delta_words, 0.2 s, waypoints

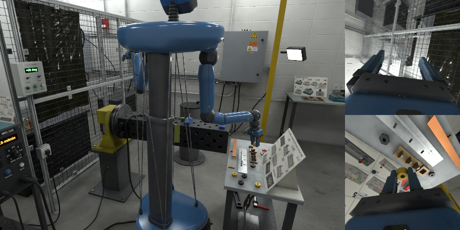R 591 646 1326, 19 98 10, -52 1 86, 31. L -400 121 1967, -42 42 80, -89 0 -46, 94. Base. Camera 791, 0 31 95, 100 -1 0

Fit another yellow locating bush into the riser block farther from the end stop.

R left 7 up 22 away 56 ccw 4 close 30 L right 0 B500500499
